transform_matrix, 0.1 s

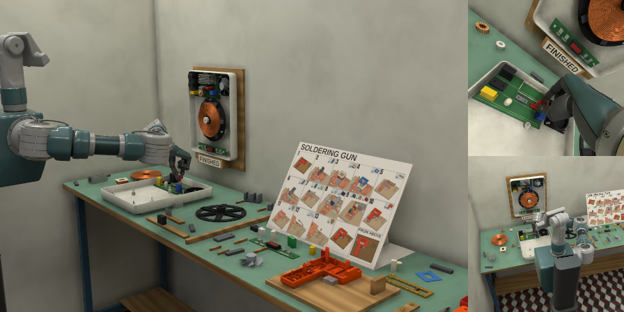R 656 23 72, 2 0 -100, 100 0 2, 0, tips 15 37 124, 16 54 126, 7 45 63, -10 42 56, -22 42 51. Base. Camera -414 -1692 605, 60 77 -22, 79 -62 -1
matrix: 0.004 1.000 0.017 0.656 1.000 -0.004 0.003 0.023 0.003 0.017 -1.000 0.072; gripper: 0.000; thumb: 0.015 0.037 0.124; index: 0.016 0.054 0.126; middle: 0.007 0.045 0.063; ring: -0.010 0.042 0.056; little: -0.022 0.042 0.051
base: 0.000 0.000 0.000

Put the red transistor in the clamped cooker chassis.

matrix: 0.038 0.999 0.030 0.656 0.999 -0.038 -0.009 0.024 -0.008 0.031 -0.999 0.060; thumb: 0.018 0.049 0.120; index: 0.019 0.040 0.121; ring: -0.010 0.043 0.056
